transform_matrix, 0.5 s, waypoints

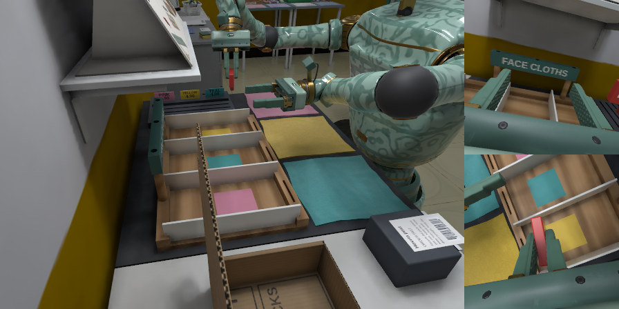R 611 -76 229, 10 48 -87, 97 -24 -2, 13. L 589 80 221, 100 -5 0, -5 -100 -1, 84. Base. Camera 800 751 522, -18 -80 -57, -97 23 -1
right matrix: 0.214 0.972 0.101 0.611 0.843 -0.236 0.483 -0.076 0.493 -0.018 -0.870 0.229; gripper: 0.013
left matrix: 0.000 -0.054 0.999 0.589 -0.009 -0.999 -0.054 0.080 1.000 -0.009 0.000 0.221; gripper: 0.084
base: 0.000 0.000 0.000

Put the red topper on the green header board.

right matrix: 0.106 0.994 0.040 0.621 0.862 -0.112 0.495 0.021 0.497 -0.018 -0.868 0.232; gripper: 0.000
left matrix: 0.000 -0.055 0.999 0.589 -0.009 -0.998 -0.055 0.079 1.000 -0.009 0.000 0.221
